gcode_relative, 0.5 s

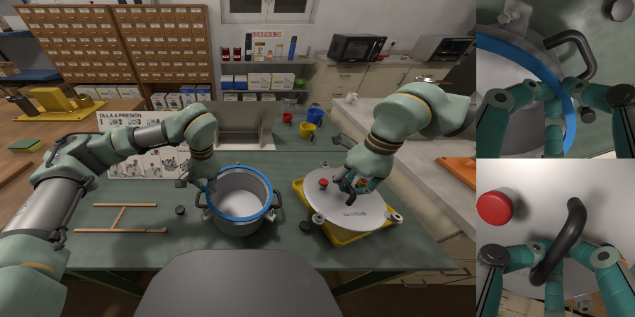R 387 -314 200, 0 0 -100, -1 -100 0, 0, tips 0 -9 144, 5 0 144, -4 1 144. L 428 96 146, 0 2 -100, 0 100 2, 5, tips 0 15 146, 6 -6 144, -5 -6 144. Base. Head 0 42. Camera 110 -2 570, 74 0 -68, 0 -100 0

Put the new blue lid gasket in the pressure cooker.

T1 G91 G1 X0.0 Y0.0 Z0.0 A0.0 B0.0 C0.0 S47.4
T2 G91 G1 X-0.1 Y1.6 Z-11.4 A-0.6 B0.3 C0.0 S8.6
